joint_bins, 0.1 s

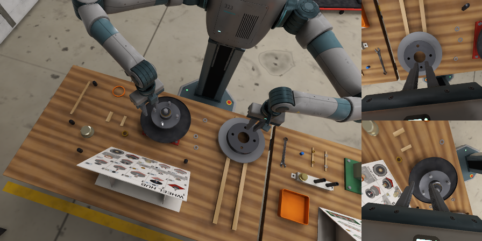R joints 103 48 -104 110 -83 82 3, 569 -258 218, 0 1 -100, -85 53 1, 46. L joints 83 45 -80 123 88 -97 78, 504 199 203, 0 0 -100, 0 -100 0, 20. Torso joints 801. Base. Camera 932 -59 1044, -39 -6 -92, -29 95 6

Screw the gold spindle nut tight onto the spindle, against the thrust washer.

126 131 126 119 126 125 90 91 128 128 128 128 128 128 128 39 128 128 128 128
